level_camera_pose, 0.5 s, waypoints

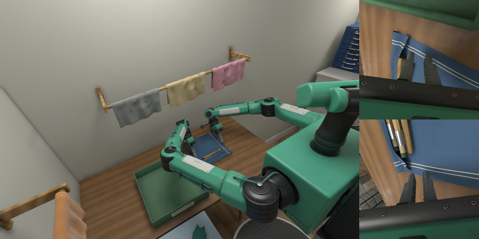R 174 903 913, 27 81 -51, -38 58 72, 13. L -22 905 811, 26 82 -50, -38 57 73, 19. Base. Camera 1730, -8 60 80, 99 13 0
R544726478527581449462558572013 L494726453526582450462557573019 B500500500

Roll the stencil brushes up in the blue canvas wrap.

R531725503501600496453504588029 L484726483502600497454504589030
